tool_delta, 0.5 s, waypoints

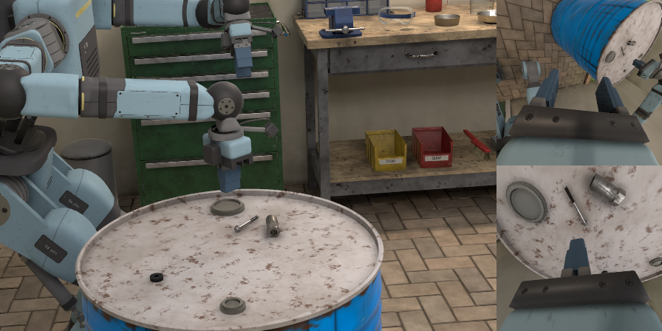R -69 579 1463, 1 100 1, 63 0 -78, 0. L -36 460 1959, 8 85 -52, 8 -52 -85, 63. Camera 1559, -2 35 94, 100 6 0

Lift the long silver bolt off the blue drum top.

R546497546501498463524 L500500500500500500500
